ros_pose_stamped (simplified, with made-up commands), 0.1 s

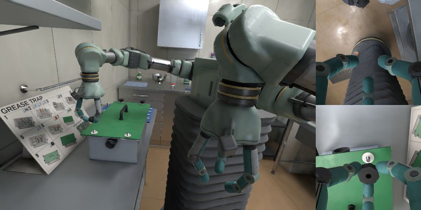R 571 -6 223, 0 1 -100, 59 -81 0, 26, tips 0 -20 146, 19 11 146, -18 10 145. L 287 409 275, 0 0 -100, 99 -17 0, 34, tips 0 25 147, 21 -13 146, -22 -13 147. Base. Camera 469 618 492, -24 -92 -32, -97 23 7
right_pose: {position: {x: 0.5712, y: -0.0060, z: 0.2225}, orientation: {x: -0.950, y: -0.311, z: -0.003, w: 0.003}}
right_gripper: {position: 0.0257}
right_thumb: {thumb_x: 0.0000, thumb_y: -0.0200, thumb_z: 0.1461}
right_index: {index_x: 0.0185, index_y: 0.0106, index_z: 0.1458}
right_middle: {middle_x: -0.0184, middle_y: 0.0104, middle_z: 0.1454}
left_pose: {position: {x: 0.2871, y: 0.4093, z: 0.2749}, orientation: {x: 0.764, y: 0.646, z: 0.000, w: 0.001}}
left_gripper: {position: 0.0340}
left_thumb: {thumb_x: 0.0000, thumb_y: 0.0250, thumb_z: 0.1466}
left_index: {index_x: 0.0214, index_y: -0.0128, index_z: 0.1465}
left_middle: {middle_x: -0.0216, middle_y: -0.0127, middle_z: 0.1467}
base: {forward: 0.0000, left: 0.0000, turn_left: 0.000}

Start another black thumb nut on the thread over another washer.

right_pose: {position: {x: 0.5704, y: -0.0070, z: 0.2222}, orientation: {x: -0.950, y: -0.311, z: -0.003, w: 0.003}}
right_gripper: {position: 0.0109}
right_thumb: {thumb_x: 0.0000, thumb_y: -0.0113, thumb_z: 0.1426}
right_index: {index_x: 0.0092, index_y: 0.0041, index_z: 0.1409}
right_middle: {middle_x: -0.0098, middle_y: 0.0046, middle_z: 0.1411}
left_pose: {position: {x: 0.2871, y: 0.4090, z: 0.2750}, orientation: {x: 0.764, y: 0.646, z: 0.000, w: 0.000}}
left_gripper: {position: 0.0342}
left_thumb: {thumb_x: 0.0000, thumb_y: 0.0256, thumb_z: 0.1463}
left_index: {index_x: 0.0217, index_y: -0.0127, index_z: 0.1466}
left_middle: {middle_x: -0.0221, middle_y: -0.0128, middle_z: 0.1465}
base: {forward: 0.0000, left: 0.0001, turn_left: 0.000}
